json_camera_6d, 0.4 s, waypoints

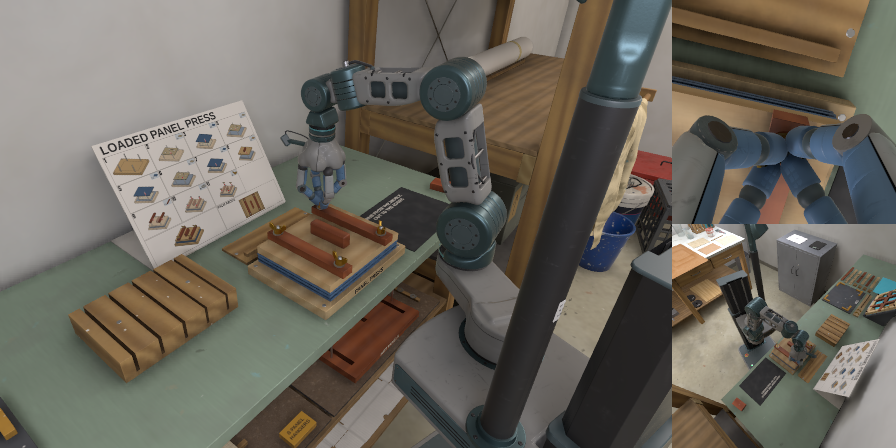R -35 -60 1128, -3 84 54, 94 -16 29, 1, tips 0 -10 153, 15 0 157, 0 10 153, -17 0 157. Base. Camera 666, 2 -84 -54
{"arm": {"position": [-0.035, -0.060, 1.128], "rotation": [-0.332, -0.517, 0.789, 0.943, -0.160, 0.293], "gripper": 0.001, "thumb": [0.000, -0.010, 0.153], "index": [0.015, 0.000, 0.157], "middle": [0.000, 0.010, 0.153], "ring": [-0.017, 0.000, 0.157]}, "base": [0.000, 0.000, 0.000]}

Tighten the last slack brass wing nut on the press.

{"arm": {"position": [-0.036, -0.059, 1.128], "rotation": [-0.215, -0.533, 0.818, 0.976, -0.096, 0.194], "gripper": 0.000, "thumb": [0.000, 0.006, 0.144], "index": [-0.018, 0.000, 0.132], "middle": [0.000, -0.016, 0.134], "ring": [0.017, 0.000, 0.134]}, "base": [0.000, 0.000, 0.000]}
